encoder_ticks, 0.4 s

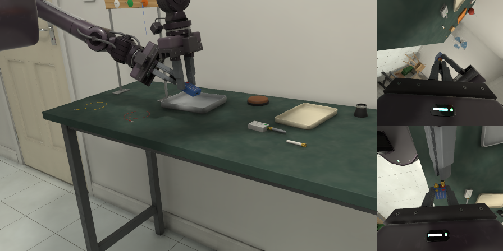R joints 111 53 -123 117 -76 2 70, 412 -266 147, -2 -11 -99, 99 -17 0, 29. L joints 76 15 -114 83 3 25 -167, 429 -214 153, -16 -94 -30, 51 -34 79, 6. Torso joints 766. Camera -334 -766 370, 78 52 -35, 54 -84 -7
3306,2653,654,3374,1180,2067,2846,29,2913,2215,755,2998,2085,2331,147,6,766

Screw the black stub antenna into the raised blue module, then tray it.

3306,2654,655,3376,1181,2068,2846,1,2956,2198,688,2997,2158,2335,88,0,766
